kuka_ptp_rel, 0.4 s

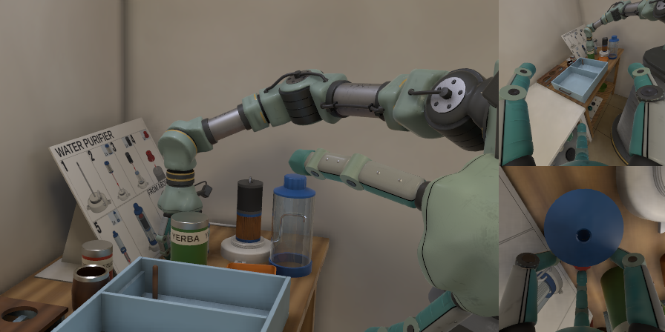R joints 27 89 -57 58 -96 76 39, 267 -750 19, 0 0 -100, 8 100 0, 46, tips 0 -30 146, 27 15 147, -27 15 146. L joints 57 34 -27 101 -90 95 -138, 468 70 355, -13 -95 -28, -94 3 34, 142, tips 0 82 147, 71 -41 147, -71 -41 147. Torso joints 417. Base. Camera 781 390 498, -50 -84 -22, -86 50 4

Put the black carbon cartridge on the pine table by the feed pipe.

R: PTP_REL {A1 0.81, A2 2.07, A3 0.76, A4 2.08, A5 -1.06, A6 2.01, A7 0.04}
R: GRIP(65.0)
R: SET_thumb({thumb_x 0.0, thumb_y -13.5, thumb_z -0.1})
R: SET_index({index_x 10.6, index_y 7.2, index_z -1.1})
R: SET_middle({middle_x -10.4, middle_y 6.8, middle_z 0.1})
